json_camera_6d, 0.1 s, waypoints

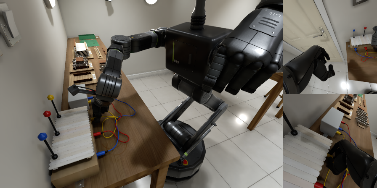R -195 114 584, -20 92 33, -38 -38 84, 0, tips 16 37 105, 19 56 107, 7 45 63, -10 43 56, -22 42 51. L 129 -12 262, -19 71 67, 65 -42 63, 8, tips 17 -30 107, 18 -63 108, 6 -43 74, -10 -40 66, -21 -39 60. Base. Camera 450, 2 -82 -57
{"right": {"position": [-0.195, 0.114, 0.584], "rotation": [-0.903, -0.036, -0.429, -0.384, -0.384, 0.840], "gripper": 0.000, "thumb": [0.016, 0.037, 0.105], "index": [0.019, 0.056, 0.107], "middle": [0.007, 0.045, 0.063], "ring": [-0.010, 0.043, 0.056], "little": [-0.022, 0.042, 0.051]}, "left": {"position": [0.129, -0.012, 0.262], "rotation": [-0.731, -0.563, 0.385, 0.655, -0.418, 0.630], "gripper": 0.008, "thumb": [0.017, -0.030, 0.107], "index": [0.018, -0.063, 0.108], "middle": [0.006, -0.043, 0.074], "ring": [-0.010, -0.040, 0.066], "little": [-0.021, -0.039, 0.060]}, "base": [0.000, 0.000, 0.000]}

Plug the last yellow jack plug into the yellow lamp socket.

{"right": {"position": [-0.197, 0.114, 0.584], "rotation": [-0.903, -0.038, -0.429, -0.383, -0.384, 0.840], "gripper": 0.001, "thumb": [0.021, 0.057, 0.092], "index": [0.024, 0.036, 0.092], "middle": [0.007, 0.046, 0.063], "ring": [-0.011, 0.042, 0.057], "little": [-0.022, 0.042, 0.051]}, "left": {"position": [0.128, -0.011, 0.262], "rotation": [-0.733, -0.563, 0.380, 0.651, -0.421, 0.631], "gripper": 0.009, "thumb": [0.017, -0.029, 0.106], "index": [0.017, -0.064, 0.108], "middle": [0.006, -0.043, 0.073], "ring": [-0.010, -0.040, 0.065], "little": [-0.021, -0.039, 0.060]}, "base": [0.000, 0.000, 0.000]}
